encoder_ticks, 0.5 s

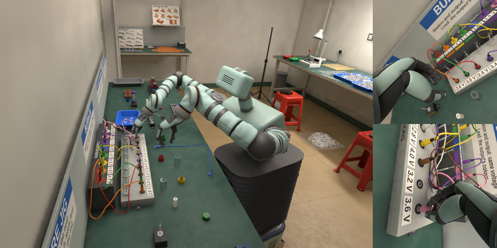R joints 116 94 -94 117 81 -59 39, 611 -320 69, 19 -35 -92, 86 50 -1, 5, tips 12 29 104, 21 47 105, 5 46 105. L joints 126 63 -65 97 116 -109 93, 616 118 252, 0 0 -100, -100 8 0, 21, tips 13 -22 105, 20 -56 106, 5 -56 105. Torso joints 72. Base. Camera 946 884 747, -42 -79 -45, -89 45 5
3363,3122,978,3378,2969,1377,2494,5,12,29,104,21,47,105,5,46,105,3479,2765,1309,3148,3366,812,3101,21,13,-22,105,20,-56,106,5,-56,105,72,0,0,2048

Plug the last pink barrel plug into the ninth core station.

3324,3145,986,3441,2806,1397,2598,0,15,42,100,19,40,102,5,40,103,3480,2764,1309,3146,3366,812,3101,21,13,-22,105,20,-56,106,5,-56,105,72,0,0,2048
